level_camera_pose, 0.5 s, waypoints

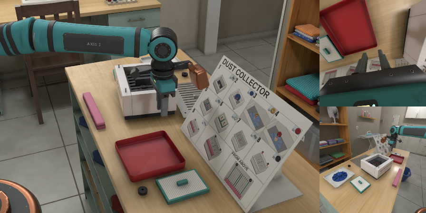R 11 645 998, 0 100 0, -30 0 95, 32. Camera 775, 0 54 84, 100 -1 0
R503661500500600500470500595032

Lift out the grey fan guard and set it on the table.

R489656553500600500478499598032
